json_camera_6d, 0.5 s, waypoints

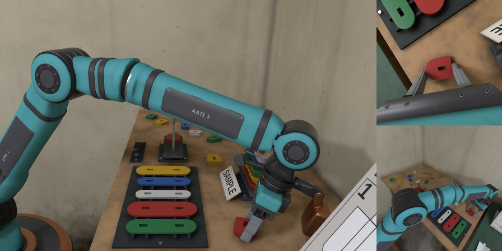R 136 226 732, -35 85 40, 29 -31 91, 60. Camera 465, 3 -94 -33
{"arm": {"position": [0.136, 0.226, 0.732], "rotation": [-0.892, -0.432, 0.136, 0.288, -0.310, 0.906], "gripper": 0.060}}

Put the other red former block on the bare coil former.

{"arm": {"position": [0.132, 0.185, 0.727], "rotation": [-0.892, -0.433, 0.131, 0.284, -0.312, 0.907], "gripper": 0.049}}
